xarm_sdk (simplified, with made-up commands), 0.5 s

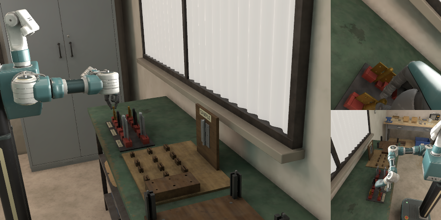R 460 212 887, 1 -3 -100, 100 1 1, 0, tips 16 35 124, 17 56 126, 6 45 63, -10 43 56, -22 42 50. Base. Camera 187 -1647 1490, 28 90 -33, 95 -31 -6
arm.set_servo_cartesian([459.9, 211.7, 886.7, 179.4, 1.6, 90.4])
arm.set_gripper_position(1)
arm.move_thumb(16.2, 35.2, 124.2)
arm.move_index(16.8, 55.6, 126.2)
arm.move_middle(6.3, 45.0, 62.9)
arm.move_ring(-9.8, 42.9, 55.7)
arm.move_little(-21.8, 41.7, 50.4)
base.move(0.0, 0.0, 0.0)

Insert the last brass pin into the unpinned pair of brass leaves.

arm.set_servo_cartesian([459.7, 212.1, 872.9, 179.4, 1.6, 90.4])
arm.set_gripper_position(0)
arm.move_thumb(17.2, 47.3, 120.2)
arm.move_index(18.9, 41.7, 121.2)
arm.move_middle(6.3, 45.0, 62.8)
arm.move_ring(-9.9, 43.1, 55.6)
arm.move_little(-21.1, 40.9, 51.1)
base.move(-0.1, -0.1, 0.0)
